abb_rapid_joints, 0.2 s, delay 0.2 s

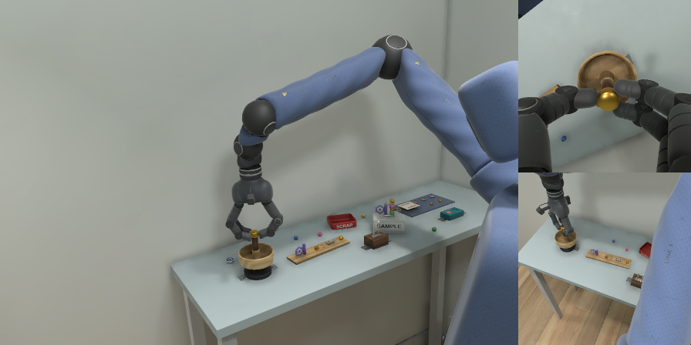R joints 131 17 -115 104 -68 35 138, 703 16 965, 0 1 -100, 79 61 1, 17, tips 0 -18 159, 15 20 160, -15 21 160. Torso joints 458. Camera -82 794 1505, 66 -68 -30, -73 -67 -8
MoveAbsJ [131.5,16.7,-115.3,104.3,-68.1,35.0,138.1], vmax, fine, tool0;
g_MoveTo 16.6;
Set_thumb [0.0,-18.5,159.1];
Set_index [15.2,20.1,160.5];
Set_middle [-15.2,21.3,160.3];
Set_torso [457.9];

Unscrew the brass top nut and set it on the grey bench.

MoveAbsJ [132.7,16.4,-116.9,104.7,-66.1,35.3,123.4], vmax, fine, tool0;
g_MoveTo 0.0;
Set_thumb [0.0,3.7,143.5];
Set_index [15.2,-0.2,149.8];
Set_middle [-15.2,0.9,149.6];
